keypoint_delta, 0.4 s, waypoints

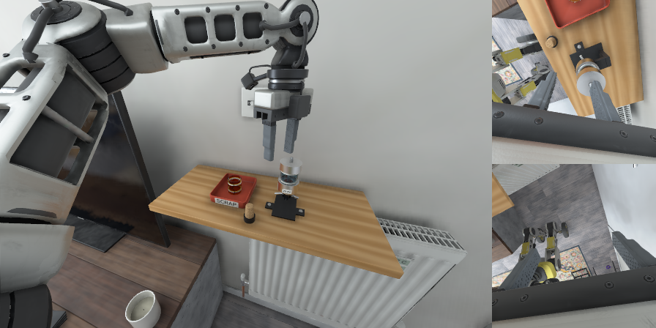R 486 -29 -10, 0 100 0, 88 0 -47, 110. L 72 140 325, 0 100 0, 79 0 61, 52. Base. Head 28 28. Camera 1270, 0 47 88, 100 0 0

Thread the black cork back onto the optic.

R500500500 L445555480505501488490499511 B500500500 E499500
